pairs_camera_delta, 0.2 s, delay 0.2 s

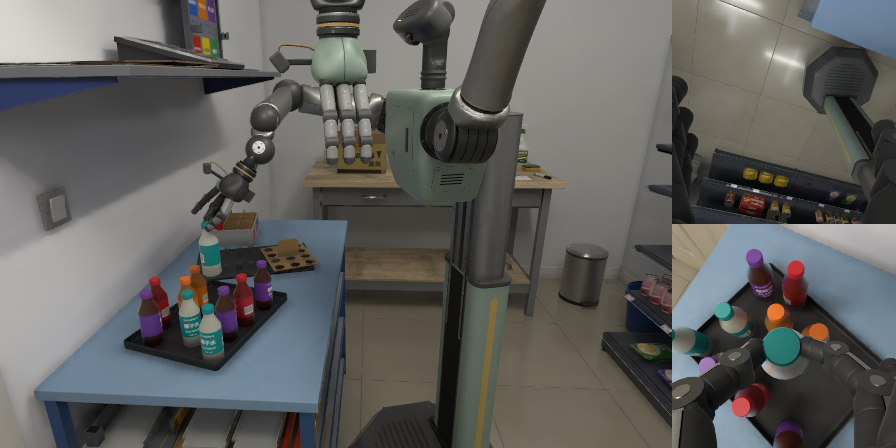R -331 -2 1118, -57 82 -3, -46 -29 84, 20, tips 0 -21 144, 23 83 143, 0 17 146, -23 81 144. L 5 -119 643, 1 95 32, -18 -32 93, 126, tips 0 76 145, 23 -74 147, 0 -74 147, -23 -74 147. Base. Camera 636, -1 -95 -32

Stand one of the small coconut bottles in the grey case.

R: position x=-16 y=-47 z=+62 rotation rx=+0.2 ry=+6.1 rz=+1.9 grip=-15 thumb thumb_x=+0 thumb_y=+16 thumb_z=-6 index index_x=+0 index_y=-3 index_z=+1 middle middle_x=+0 middle_y=-24 middle_z=-11 ring ring_x=+0 ring_y=-3 ring_z=+1 | L: position x=+0 y=+0 z=+0 rotation rx=-0.1 ry=+0.0 rz=+0.0 | base forward=+0 left=+0 turn_left=+0.0
